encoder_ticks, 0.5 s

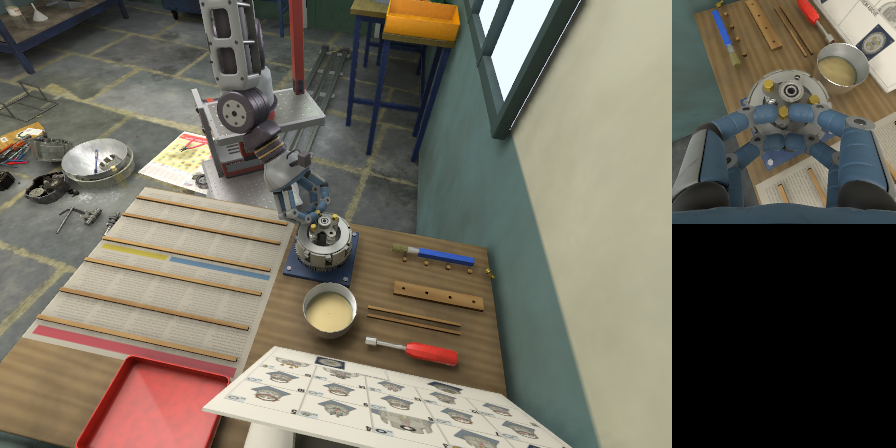R joints 12 23 135 116 29 -64, 811 0 104, 60 32 -73, 50 -87 3, 9, tips 18 -12 130, 18 12 131, -18 7 130, -18 -7 130. Torso joints 391. Camera 1223 -175 626, -56 31 -77, 43 90 5
2186,2315,3587,3373,2381,1320,9,18,-12,130,18,12,131,-18,7,130,-18,-7,130,391

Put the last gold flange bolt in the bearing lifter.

2186,2315,3587,3373,2381,1320,16,18,-17,130,18,16,130,-18,13,130,-18,-13,130,391
